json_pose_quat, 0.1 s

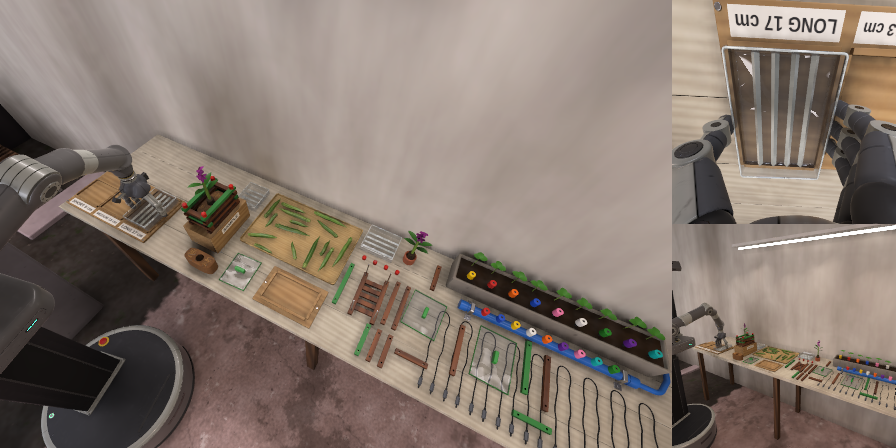R 13 665 47, 2 1 -100, -98 19 -2, 125, tips 0 -77 177, 30 71 178, 0 71 178, -30 71 178. Base. Camera 963 46 1139, -10 58 -81, 96 26 6
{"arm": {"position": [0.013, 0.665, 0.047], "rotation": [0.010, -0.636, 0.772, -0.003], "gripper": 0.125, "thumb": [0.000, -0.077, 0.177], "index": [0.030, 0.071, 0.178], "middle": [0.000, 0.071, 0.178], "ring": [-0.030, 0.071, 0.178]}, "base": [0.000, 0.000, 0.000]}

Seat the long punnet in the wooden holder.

{"arm": {"position": [0.013, 0.664, 0.045], "rotation": [0.001, -0.635, 0.772, 0.002], "gripper": 0.110, "thumb": [0.000, -0.070, 0.178], "index": [0.030, 0.066, 0.179], "middle": [0.000, 0.066, 0.179], "ring": [-0.030, 0.066, 0.179]}}
